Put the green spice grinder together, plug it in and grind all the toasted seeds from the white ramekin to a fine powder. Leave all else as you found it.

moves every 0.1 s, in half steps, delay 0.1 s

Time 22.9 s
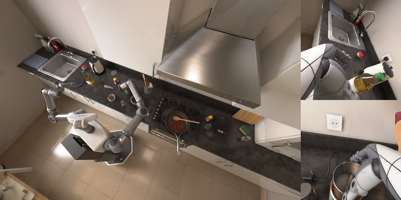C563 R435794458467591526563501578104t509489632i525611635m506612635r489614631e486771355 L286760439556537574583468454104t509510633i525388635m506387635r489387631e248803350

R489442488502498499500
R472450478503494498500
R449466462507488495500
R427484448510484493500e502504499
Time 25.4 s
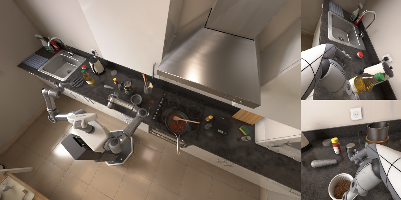C563 R389808420445574539557500582104t509490632i525611635m506613635r489614631e485782353 L286760439556537574583468454104t509510633i525388635m506387635r489387631e248803350

R485536510
R482544510
R482546513
R481546511
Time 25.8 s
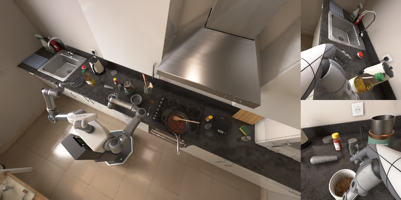C563 R385817423445574539557500582104t509490632i525611635m506613635r489614631e481785355 L285760439556537574583468454104t509510633i525388635m506387635r489387631e248803350

R482542510
R484536509
R489526505
R494516502
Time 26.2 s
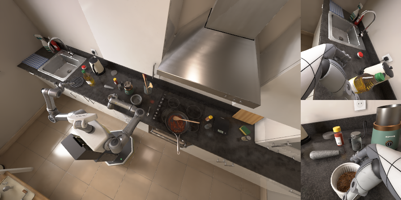C563 R382825425445574539557500582104t509490632i525611635m506613635r489614631e478788356 L285760439556537574583468454104t509510633i525388635m506387635r489387631e248803350

R497506500
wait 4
R499498498
hold
hold
